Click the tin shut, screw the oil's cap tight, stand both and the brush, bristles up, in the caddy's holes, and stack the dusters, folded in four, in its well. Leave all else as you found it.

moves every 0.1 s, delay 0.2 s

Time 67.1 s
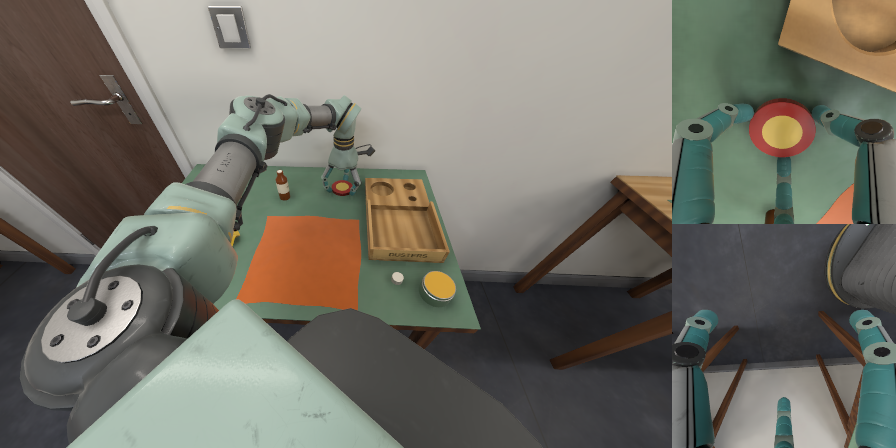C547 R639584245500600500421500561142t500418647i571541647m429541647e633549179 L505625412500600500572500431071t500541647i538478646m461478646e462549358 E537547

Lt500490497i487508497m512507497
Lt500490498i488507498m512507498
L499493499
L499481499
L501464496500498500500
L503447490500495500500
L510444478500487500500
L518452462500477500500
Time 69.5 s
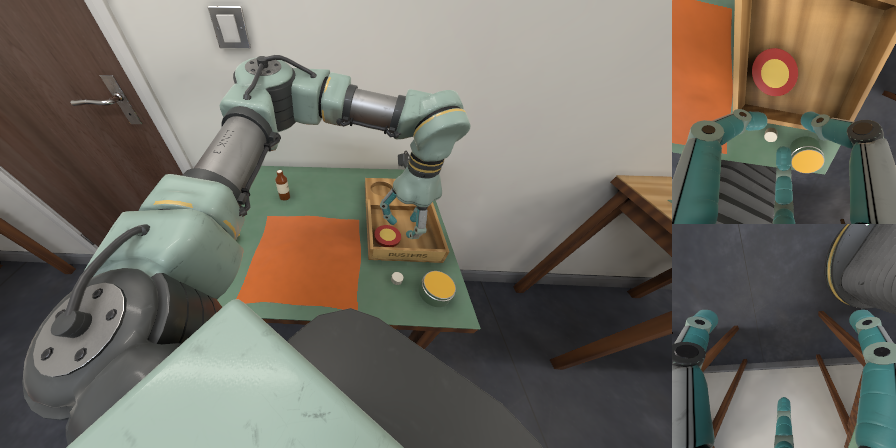C547 R639584245500600500421500561142t500418647i571541647m429541647e633549179 L541600343500600501575500566039t500527645i524486644m476486644e473534356 E537547

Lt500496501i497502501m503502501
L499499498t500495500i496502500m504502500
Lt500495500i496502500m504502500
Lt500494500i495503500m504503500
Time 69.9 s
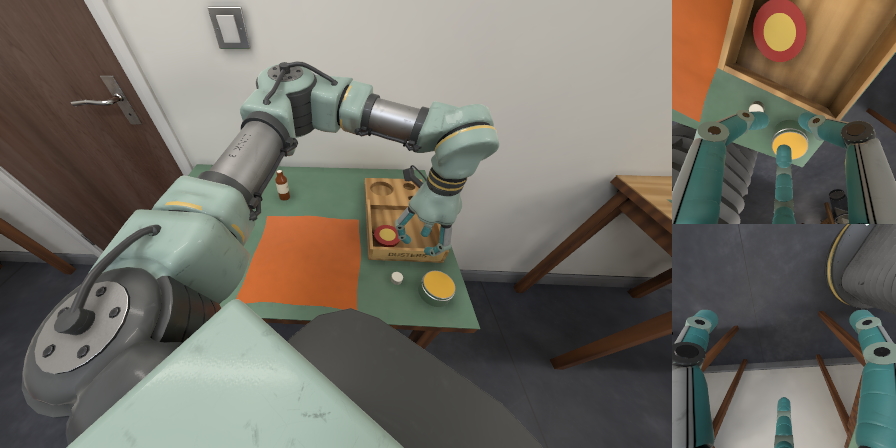C547 R639584245500600500421500561142t500418647i571541647m429541647e633549179 L546601334500600501559500580037t500526647i523487647m476486646e479536355 E537547

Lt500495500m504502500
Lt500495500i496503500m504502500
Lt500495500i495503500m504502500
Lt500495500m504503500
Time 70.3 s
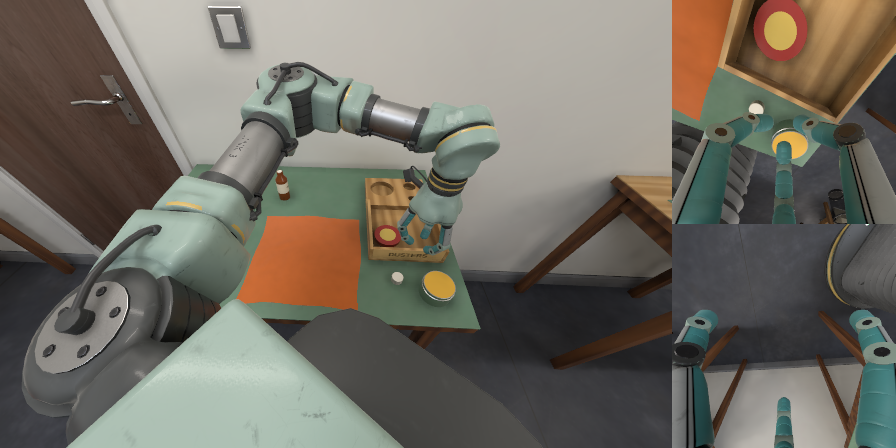C547 R639584245500600500421500561142t500418647i571541647m429541647e633549179 L546601333500600501559500581026t500519647i518489647m480489647e480536355 E537547

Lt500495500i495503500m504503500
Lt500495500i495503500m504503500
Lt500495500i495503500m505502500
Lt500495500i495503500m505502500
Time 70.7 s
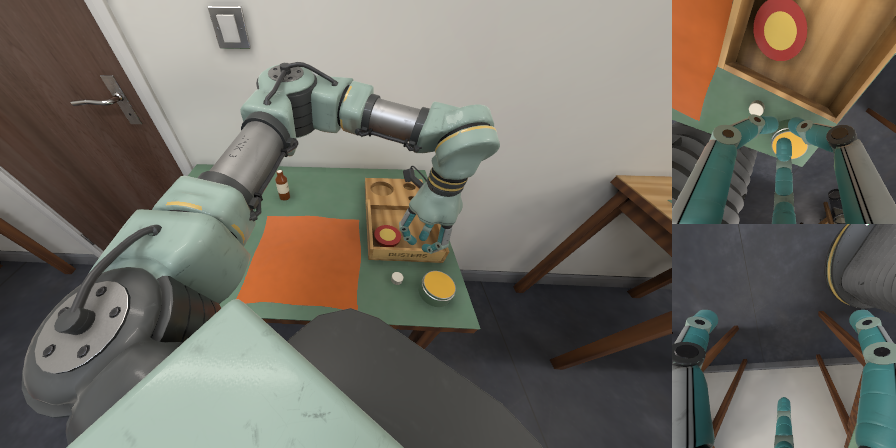C547 R639584245500600500421500561142t500418647i571541647m429541647e633549179 L546601333500600500559500581015t500513647i513492647m485491647e480536355 E537547

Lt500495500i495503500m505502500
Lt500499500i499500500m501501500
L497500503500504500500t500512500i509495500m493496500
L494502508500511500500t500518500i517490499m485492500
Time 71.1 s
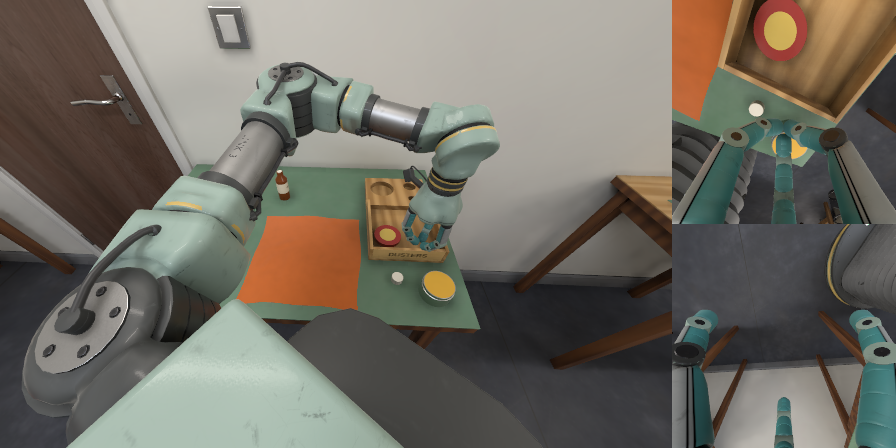C547 R639584245500600500421500561142t500418647i571541647m429541647e633549179 L546601333500600500559500581003t500508647i508495647m490494647e480536355 E537547

L491503514500517500500t500526500i523487500m479488500
L490504518500522500500t500525500i525486500m476486500
L489505520500524500500t500526500i523487500m477487500
L489506521500526500500t500518499
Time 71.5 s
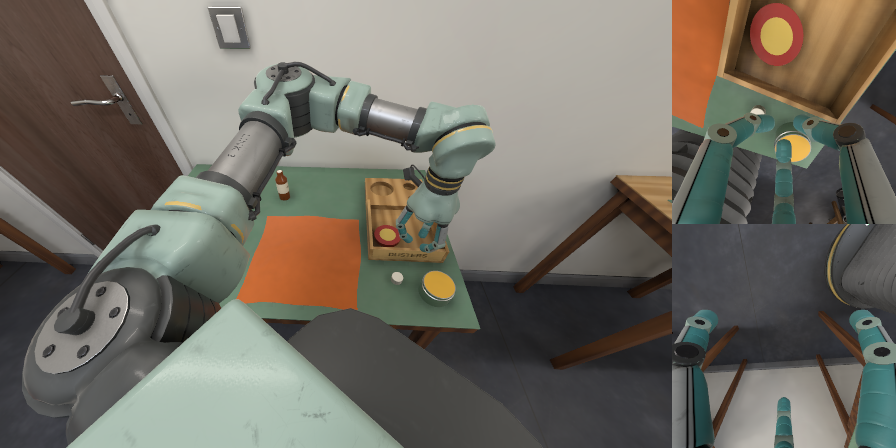C547 R639584245500600500421500561142t500418647i571541647m429541647e633549179 L545601335500600501566500575033t500524647i521488647m479488647e478536355 E537547

L488506521500526500500
L489505520500526500500
L489505521500526499500
L489505521500526499500
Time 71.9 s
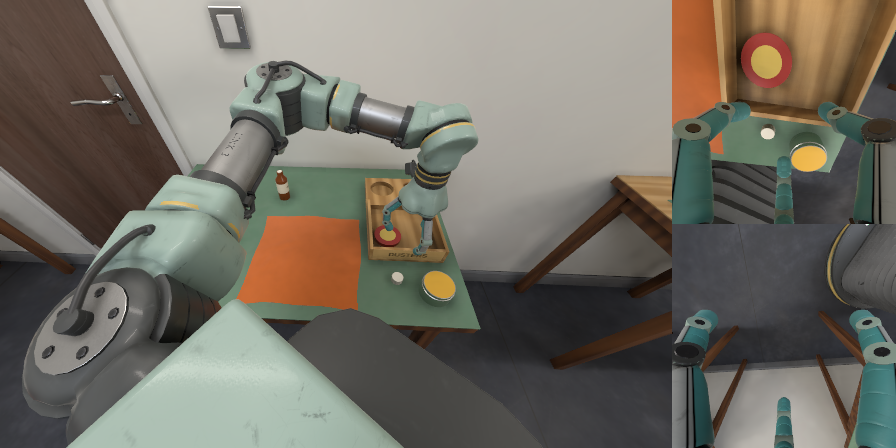C547 R639584245500600500421500561142t500418647i571541647m429541647e633549179 L542603342499600500583500555083t500550647i543475647m457475647e474536356 E537547

L488506521500526500500
L488506521500526500500
L488505520500525500500
L489505520500525500500
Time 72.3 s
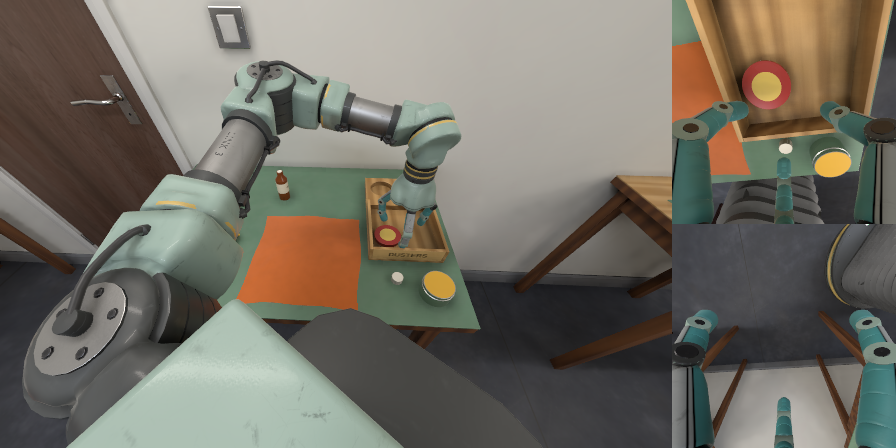C547 R639584245500600500421500561142t500418647i571541647m429541647e633549179 L539605348500600500595500530085t500551646i544475647m456475647e470536356 E537547

L489505519500524500500
L490505517500521500500
L493503512500516500500
L496501507
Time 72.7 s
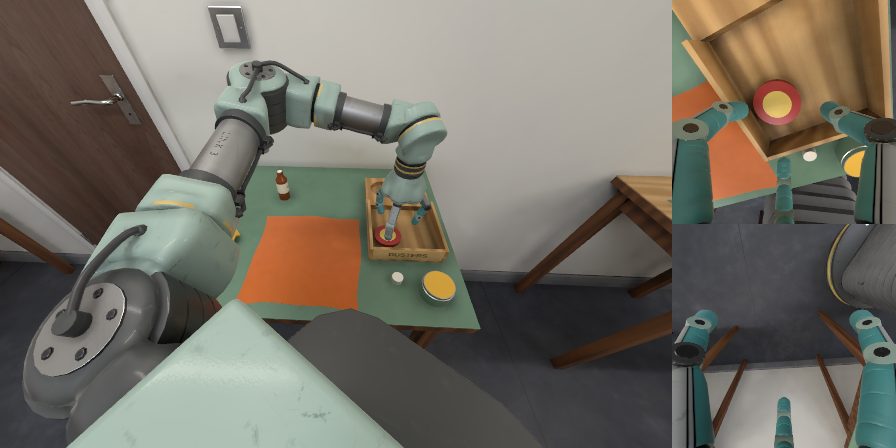C547 R639584245500600500421500561142t500418647i571541647m429541647e633549179 L536607355500600500600500503085t500551646i544475647m456475647e467536357 E537547

hold
L498499501
hold
hold
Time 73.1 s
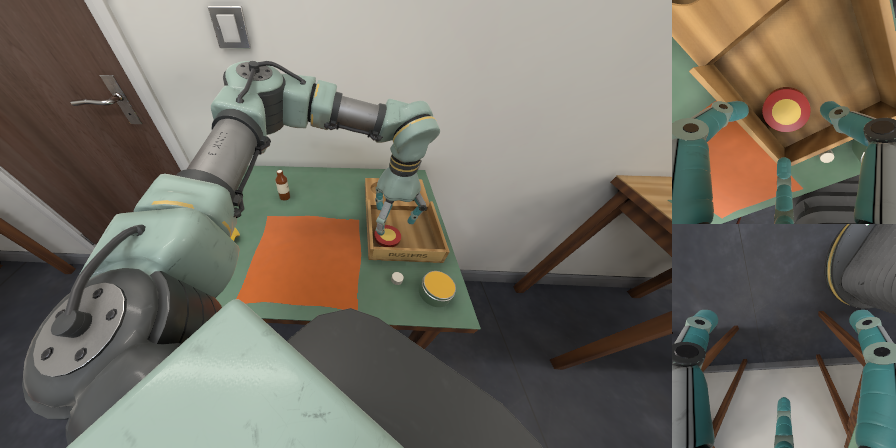C547 R639584245500600500421500561142t500418647i571541647m429541647e633549179 L535608358500600500599500489085t500551646i544475647m456475647e466536357 E537547

hold
hold
L498499500
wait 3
L500505497500498500500
L501512494500497500500
L501519493500497500500
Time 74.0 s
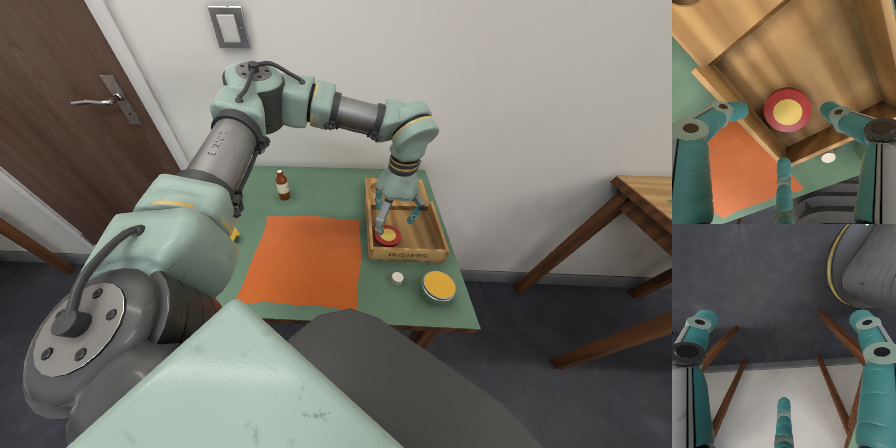C547 R639584245500600500421500561142t500418647i571541647m429541647e633549179 L535608358500600500599500489085t500551646i544475647m456475647e465536357 E537547

L500522495
L500523498
L499523499500499499500
L499522499
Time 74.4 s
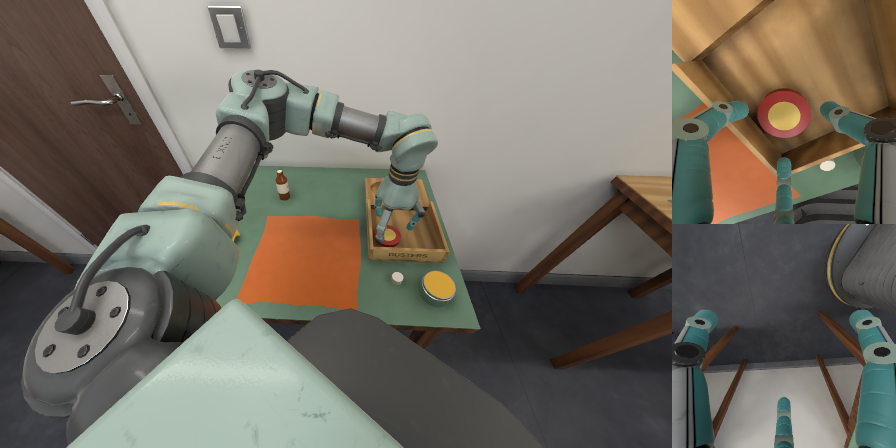C547 R639584245500600500421500561142t500418647i571541647m429541647e633549179 L535614356499600500600501492085t500551646i544475647m456475647e466539357 E537547

L499520499
L499514500
hold
L499502500
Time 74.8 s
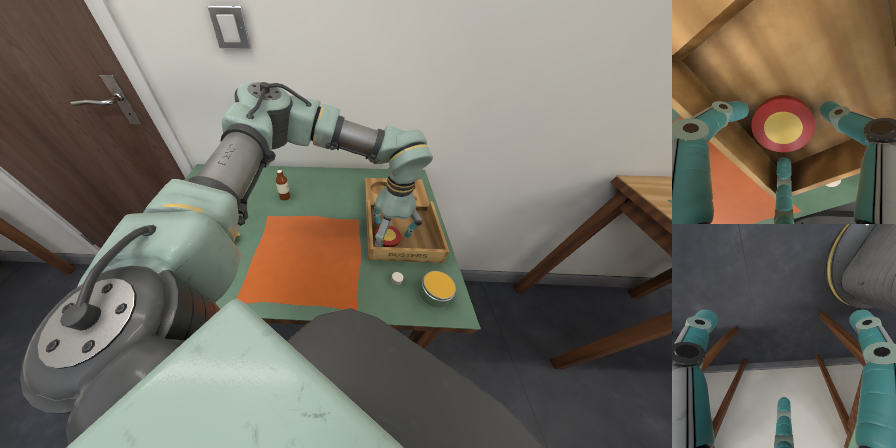C547 R639584245500600500421500561142t500418647i571541647m429541647e633549179 L535621356500600500600500493085t500551646i544475647m456475647e467543358 E537547

hold
hold
Lt500495500i496502500m504502500
hold
Lt500495500
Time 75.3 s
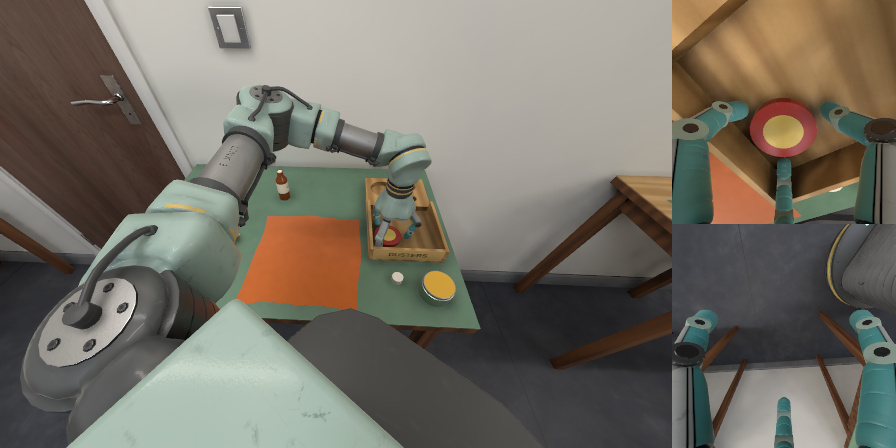C547 R639584245500600500421500561142t500418647i571541647m429541647e633549179 L535622356500600500600500493085t500551646i544475647m456475647e467544358 E537547

Lt500495500i496503500m504502500
Lt500495500i496503500m504502500
Lt500495500i496503500m504502500
Lt500495500i496502500m504502500
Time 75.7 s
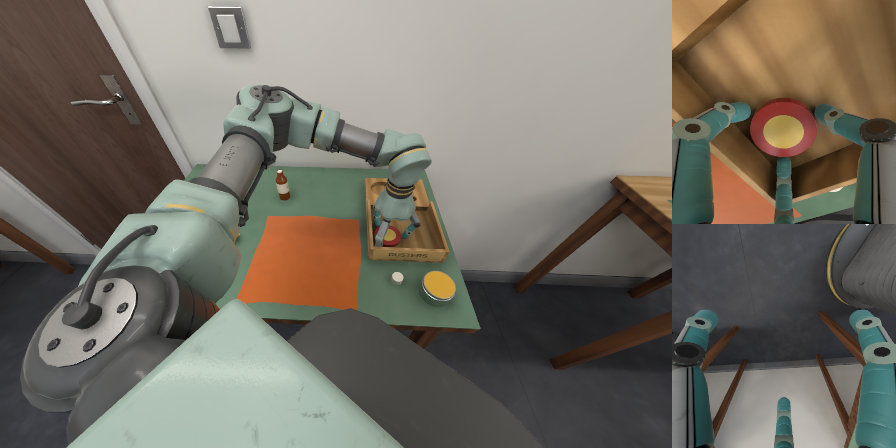C547 R639584245500600500421500561142t500418647i571541647m429541647e633549179 L535622356500600500600500493077t500544646i541476647m458476647e467544358 E537547

Lt500495500i495502500m504503500
Lt500501500i499500500
Lt500497499i496503499
Lt500493498i490506498m510506498
Lt500488497i485509497m515509497
L499494500t500488498m515509497
L499484499
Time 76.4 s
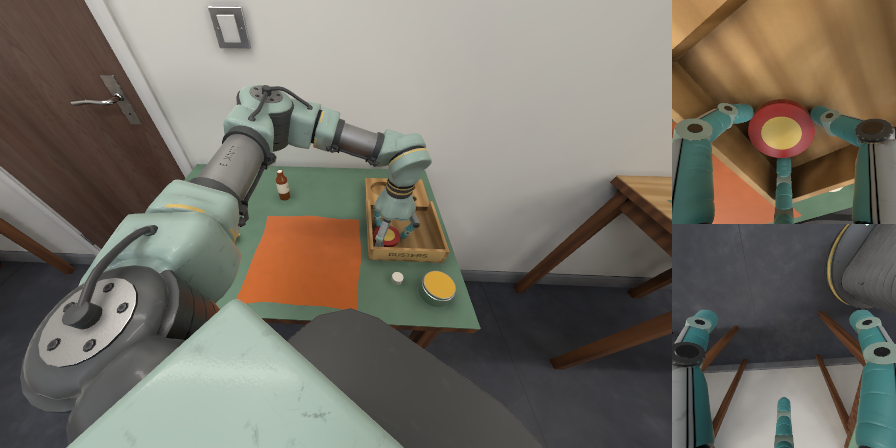C547 R639584245500600500421500561142t500418647i571541647m429541647e633549179 L535622356500600500600500493070t500540646i538478646m461477646e467544358 E537547

L499470499
L500454497t500491498i488507498m512507498
L505449487i488507497m513508497
L513454471
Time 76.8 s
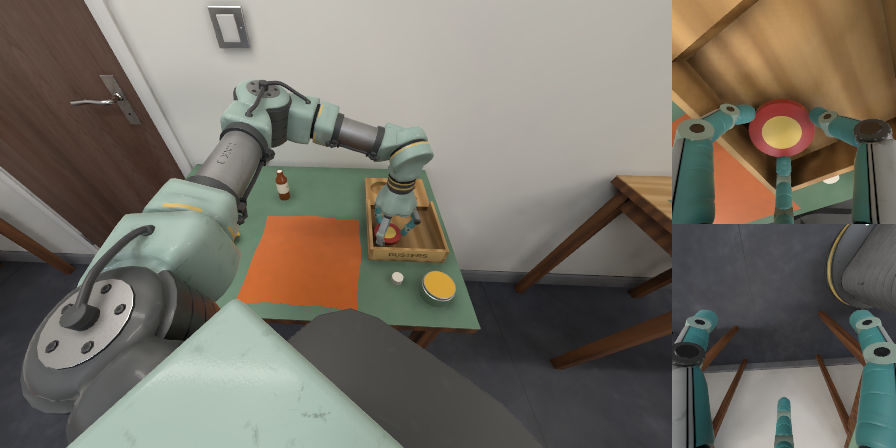C547 R639584245500600500421500561142t500418647i571541647m429541647e633549179 L535617356500600500600500493068t500539646i537479646m462478646e467542357 E537547

L521466455
L527478445
L529486440
L530492438500499500500
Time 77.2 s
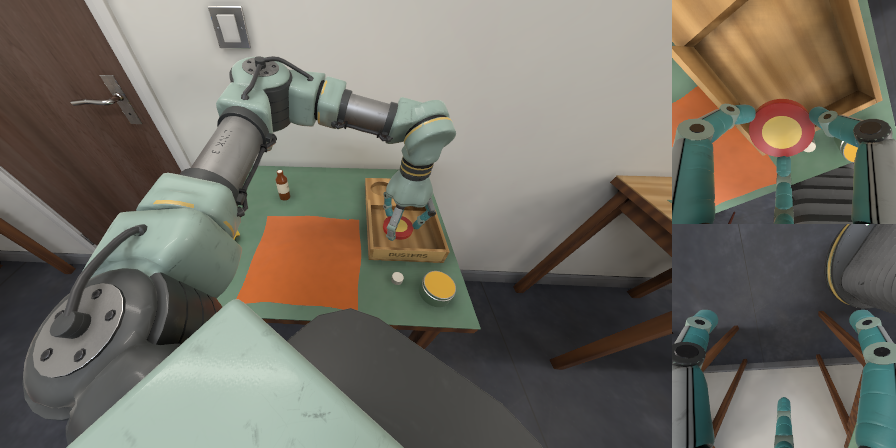C547 R639584245500600500421500561142t500418647i571541647m429541647e633549179 L540604348501600500600499493068t500539646i537479646m462478646e469534356 E537547

L529496439
L528499441
L524501448
L519502459
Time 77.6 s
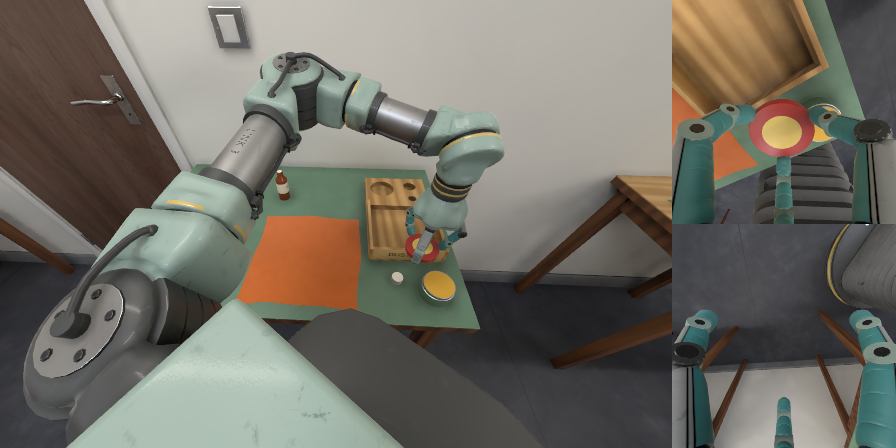C547 R639584245500600500421500561142t500418647i571541647m429541647e633549179 L549602329500600501600500494068t500539646i537479646m462478646e482532353 E537547

L513502472
hold
L502499493t500490497i487507497m513509497
hold
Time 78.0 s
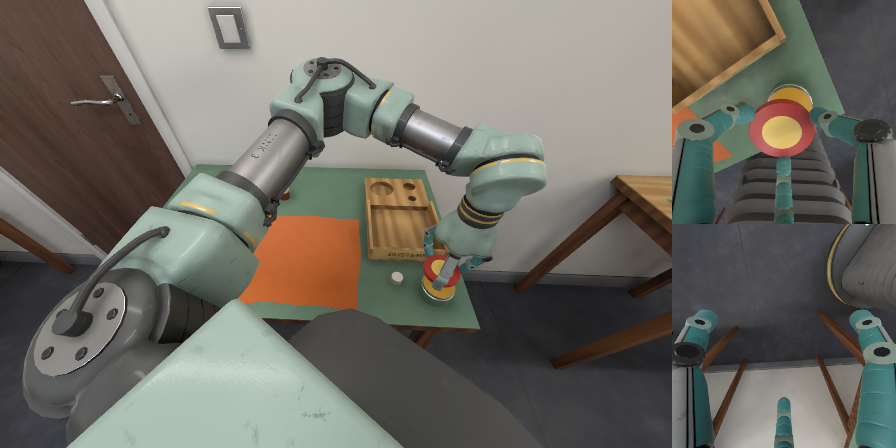C547 R639584245500600500421500561142t500418647i571541647m429541647e633549180 L555603316500600501600500494068t500539646i537479646m462478646e493533350 E537547

hold
hold
L501507501
L503516502
L504524502
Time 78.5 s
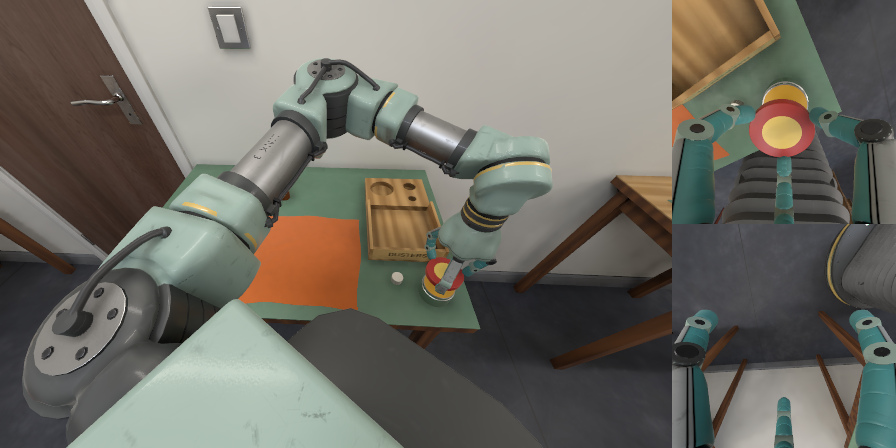C547 R639584245500600500421500561142t500418647i571541647m429541647e633549179 L556603315500600500600500494068t500539646i537479646m462478646e495533349 E537547

L504527502
L502524501
L500520501500500499500
L499515500
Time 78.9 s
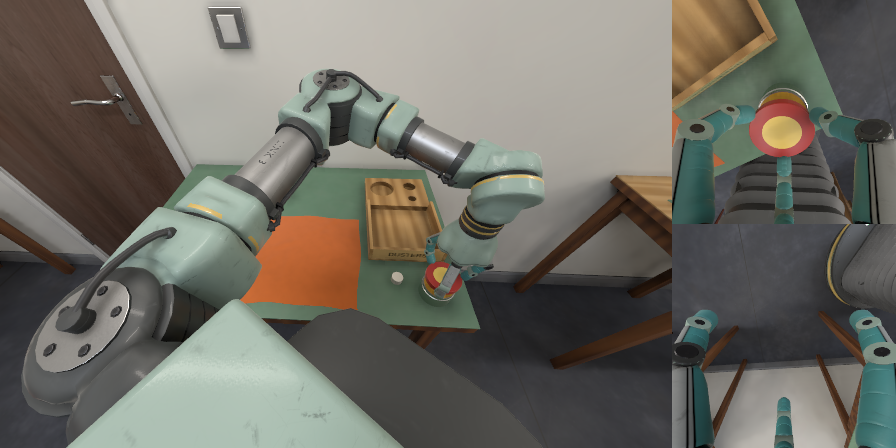C547 R639584245500600500421500561142t500418647i571541647m429541647e633549179 L557609316500600500600500494068t500539646i537479646m462478646e496537349 E537547

L499512500
L499508500
hold
hold
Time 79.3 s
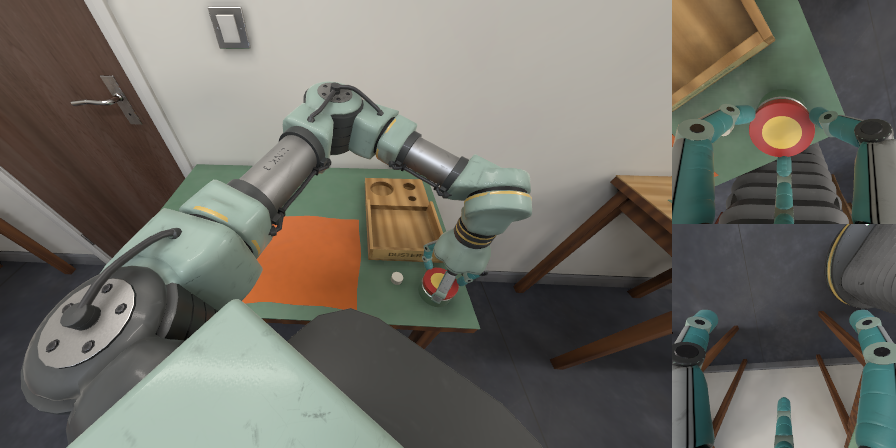C547 R639584245500600500421500561142t500418647i571541647m429541647e633549179 L558615316501600500600499494068t500539646i537479646m462478646e497541349 E537547

hold
Lt500495499i494504499m507505499
Lt500500501i499500500m500500501
Lt500501500i501499500m499499500
Lt500503500i502499500m498499500
Lt500504500i503498500m497498500
Lt500503500
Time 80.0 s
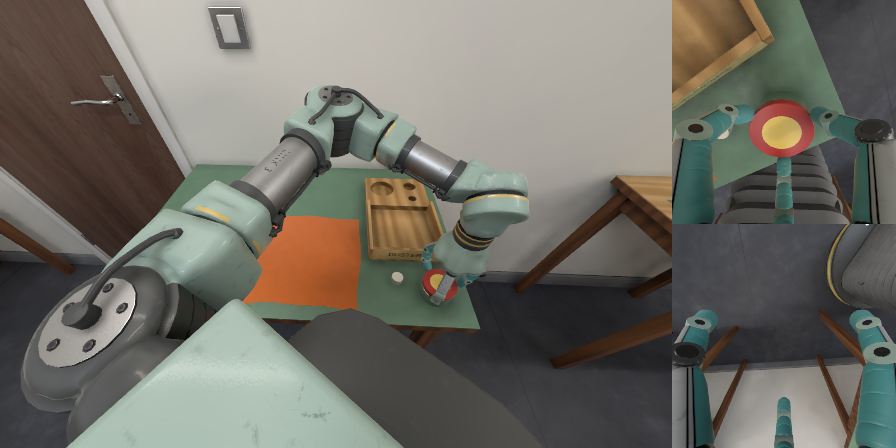C547 R639584245500600500421500561142t500418647i571541647m429541647e633549180 L558616316501600500600499494071t500540646i538478646m460477647e497542349 E537547

Li502499500m498499500
L498499499t500503500m500500499
L498500499t500503500m502501500
L498502500t500503500
L499502500
L499502500
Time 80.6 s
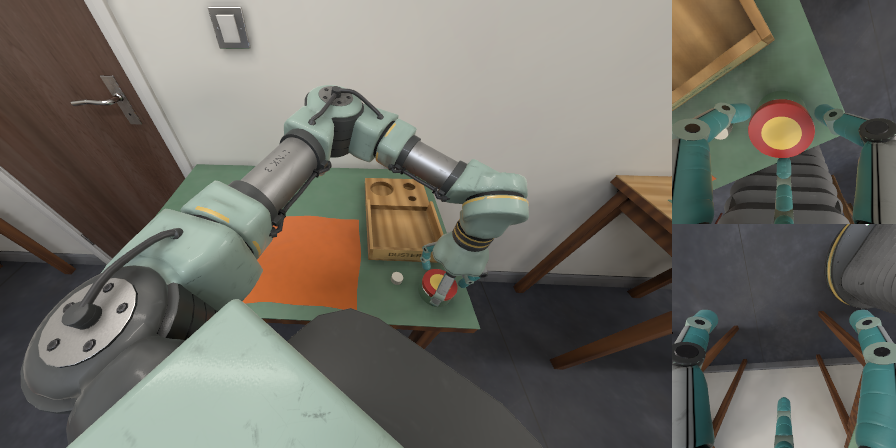C547 R639584245500600500421500561142t500418647i571541647m429541647e633549179 L558616316501600500600499494078t500545646i541476646m458476646e497542349 E537547

hold
hold
hold
Lt500496500i497502500m504502500
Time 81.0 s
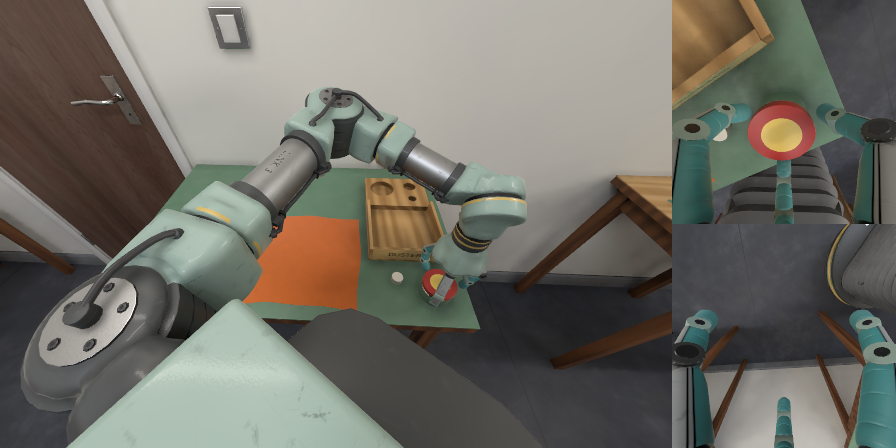C547 R639584245500600500421500561142t500418647i571541647m429541647e633549179 L558617316501600500600499494078t500547646i541476646m459476647e497543349 E537547

Lt500495500i496503500m504503500
Lt500495500m500501500
Lt500495500i500500501m499500500
Lt500499500i499500500m502501500
Lt500491498i487507497m515508497
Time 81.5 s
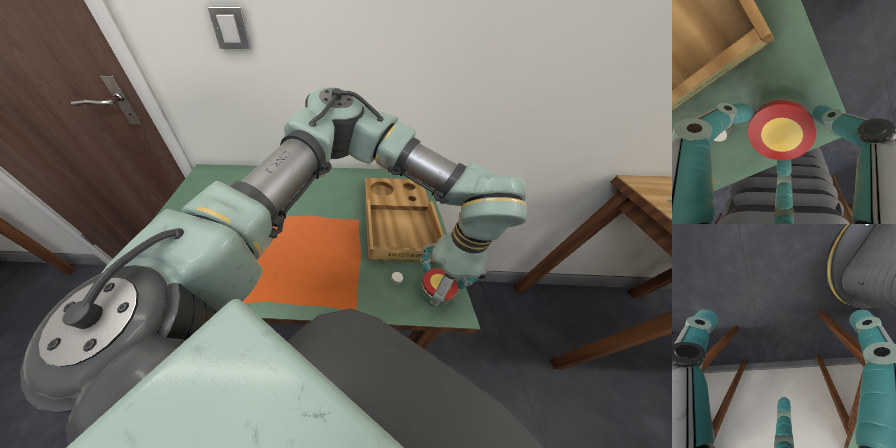C547 R639584245500600500421500561142t500418647i571541647m429541647e633549179 L558617316501600500600499494073t500542646i539478647m460477647e497543349 E537547

Lt500482495i474515492m527515492
Lt500475492i467519487m533519487
Li468518488m531518488
L499501500
L499504500m531517489
L498507500
